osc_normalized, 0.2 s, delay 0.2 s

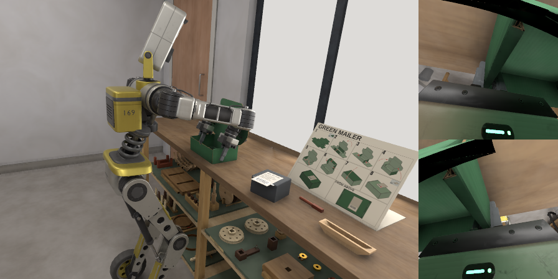R 397 -76 828, -38 0 -92, 0 -100 0, 9. L 397 157 836, -39 -1 -92, -1 -100 1, 15. Base. Camera -355 -1137 1330, 51 81 -30, 85 -52 6

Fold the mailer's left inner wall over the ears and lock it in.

[0.000, 0.000, 0.000, 0.000, 0.000, 0.000, 0.86, 0.000, 0.000, 0.000, 0.000, 0.000, 0.000, 0.87, 0.000, 0.000, 0.000]
